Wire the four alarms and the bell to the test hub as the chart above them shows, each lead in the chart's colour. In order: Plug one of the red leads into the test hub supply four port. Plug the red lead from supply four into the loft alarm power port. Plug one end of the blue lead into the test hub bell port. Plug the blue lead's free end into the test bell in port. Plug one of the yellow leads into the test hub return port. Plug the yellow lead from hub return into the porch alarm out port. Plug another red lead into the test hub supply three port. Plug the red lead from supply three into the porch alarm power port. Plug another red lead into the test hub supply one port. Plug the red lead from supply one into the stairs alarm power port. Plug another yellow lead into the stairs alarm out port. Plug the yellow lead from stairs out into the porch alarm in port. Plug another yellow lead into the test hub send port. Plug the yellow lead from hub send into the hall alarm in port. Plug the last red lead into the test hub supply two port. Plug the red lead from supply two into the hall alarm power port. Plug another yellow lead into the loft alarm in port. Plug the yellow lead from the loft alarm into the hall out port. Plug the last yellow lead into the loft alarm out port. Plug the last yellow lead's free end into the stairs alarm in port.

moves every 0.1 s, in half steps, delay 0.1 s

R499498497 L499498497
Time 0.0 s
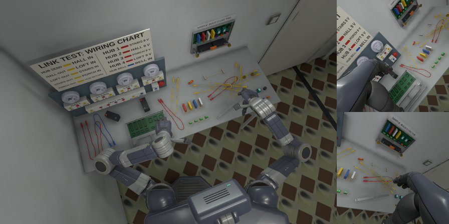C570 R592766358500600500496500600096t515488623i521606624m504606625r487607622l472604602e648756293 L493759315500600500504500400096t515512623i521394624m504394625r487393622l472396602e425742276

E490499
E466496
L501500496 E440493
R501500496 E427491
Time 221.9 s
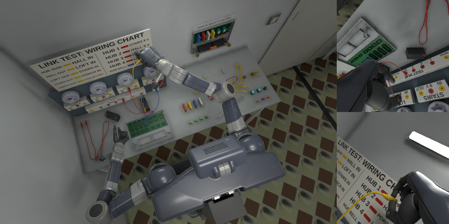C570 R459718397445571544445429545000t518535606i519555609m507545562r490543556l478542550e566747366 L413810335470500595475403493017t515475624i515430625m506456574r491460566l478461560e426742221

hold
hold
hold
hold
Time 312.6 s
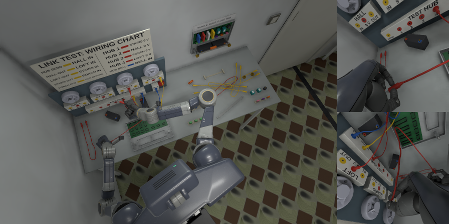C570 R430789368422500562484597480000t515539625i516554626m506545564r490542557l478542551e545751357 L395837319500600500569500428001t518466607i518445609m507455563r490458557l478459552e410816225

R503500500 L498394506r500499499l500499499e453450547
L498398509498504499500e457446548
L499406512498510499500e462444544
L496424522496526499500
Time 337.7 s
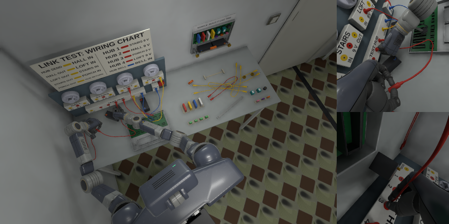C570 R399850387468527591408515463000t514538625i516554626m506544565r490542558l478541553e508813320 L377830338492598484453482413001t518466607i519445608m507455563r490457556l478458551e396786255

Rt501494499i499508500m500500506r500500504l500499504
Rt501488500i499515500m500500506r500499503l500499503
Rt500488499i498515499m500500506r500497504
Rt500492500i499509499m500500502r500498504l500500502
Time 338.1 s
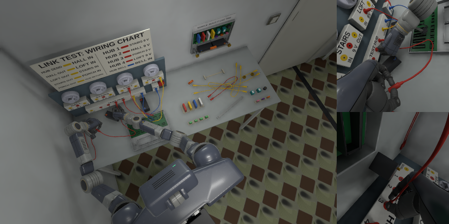C570 R399850387468527591408515463008t515530625i516563626m506544571r490541562l478540556e508813319 L377830338492598484453483413001t518466607i519445608m507455563r490457556l478458551e396786255

Rm500500502r500499503
hold
R504498498r500501501l500500502
R506494492r500501501
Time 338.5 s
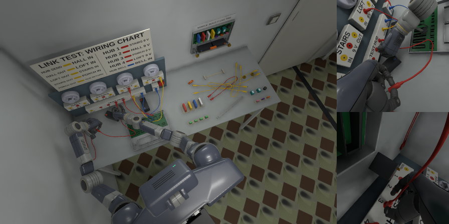C570 R399850387468527591408515463016t515525624i515569625m506544574r490540565l478540558e508813319 L377830338492598484453483413001t518466607i519445608m507455563r490457556l478458551e396786255

R509490482
R516484469l501499501
R517474458
R519456452
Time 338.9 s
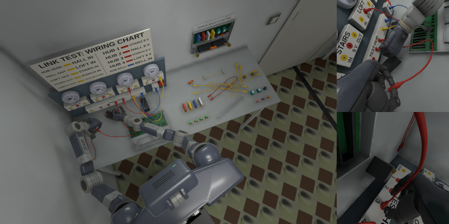C570 R401847380468527591408515463016t515525624i515569625m506544574r490540566l479539560e514815321 L377830338492598484453483413001t518466607i519445608m507455563r490457556l478458551e396786255

R517438453
R517430453501500498500
R518428456505496496500
R517438460513488492500
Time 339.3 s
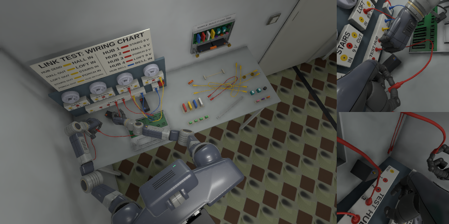C570 R405833370467526591409517462016t515525624i515569625m506544574r490540566l479539560e521816323 L377830338492598484453483413001t518466607i519445608m507455563r490457556l478458551e396786255

R518450466522478487500
R520462470533468480500
R522472474540462477500
R521476476542460477500e541438573
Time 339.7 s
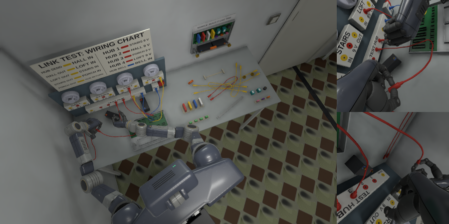C570 R408824363449511585423538449016t515525624i515569625m506544574r490540566l479539560e530811332 L377830338492598484453483413001t518466607i519445608m507455563r490457556l478458551e396786255

R520478477544458475500
R521478478545458474500
R521476478545458474500
R520476477544458475500
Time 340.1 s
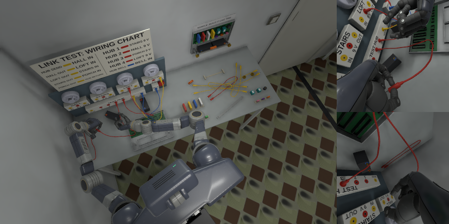C570 R411819356425497566450569447016t515525624i515569625m506544574r490540566l479539560e536791349 L377830338492598484453482413001t518466607i519445608m507455563r490457556l478458551e396786255

R520474480544458475500 L501498498
R518472479543458472500 L498496509500498500500
R517474478542460474500 L492494521500494497500
R512478474534468481500 L486492535500490497500
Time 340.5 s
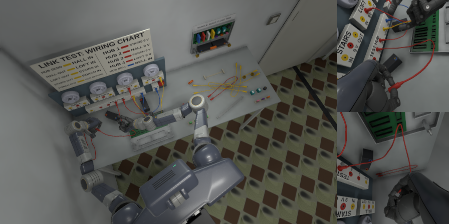C570 R415814350408497539481591462016t515525624i515569625m506544574r490540566l479539560e534759357 L376829341494598484455483412001t518466607i519445608m507455563r490457556l478458551e396784258

R506484469524476485500 L483492542500488497500
R498490459518480489500 L490490540498488496500
R491496436512488494500 L508486523498486493500
R485502414505494496500 L525486504499482494500
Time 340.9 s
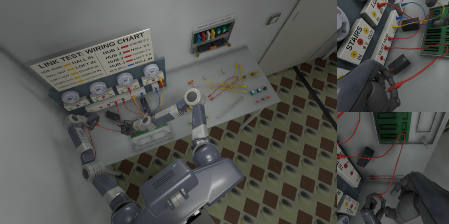C570 R415812343403500525493596474016t515525624i515569625m506544574r490540566l479539560e529747356 L373828349498598482462483409001t518466607i519445608m507455563r490457556l478458551e400775268

R483504415 L536488479498484496500
R483502425 L543490460499486494500
R485500439 L543492460499490494500e481542448
R491500456 L534494471498492496500e488522466
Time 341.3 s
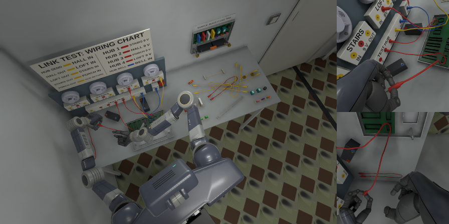C570 R410813324403501523495597475016t515525624i515569625m506544574r490540566l479539560e518753354 L382825343505598481472483405001t518466607i519445608m507455563r490457556l478458551e397785258

R496500475 L523496482e496514485
hold
hold
R503498500
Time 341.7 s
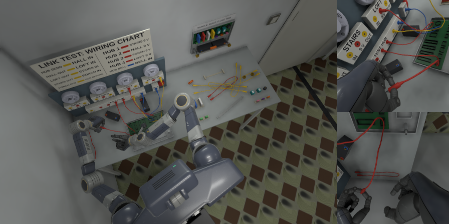C570 R409813321403501523495597475016t515525624i515569625m506544574r490540566l479539560e516754354 L385825341506598481474483405001t518466607i519445608m507455563r490457556l478458551e396787255

hold
R497502500502500501500
R488508509
R477518520
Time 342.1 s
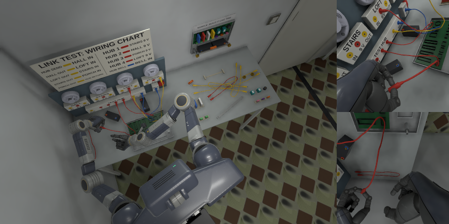C570 R409813321403500523494597475016t515525624i515569625m506544574r490540566l479539560e516754354 L385825341506598480474483405001t518466607i519445608m507455563r490457556l478458551e396787255

R464528531500498503500
R458532536
R460530540502498501500
R469522542
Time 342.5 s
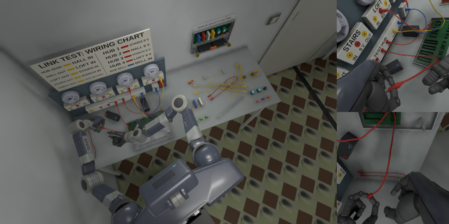C570 R400820329403499523493597476016t515525624i515569625m506544574r490540566l479539560e512758353 L385825341506598480474483405001t518466607i519445608m507455563r490457556l478458551e396787255

R480514543
R485508534
R484504525 L504498498
R485502516
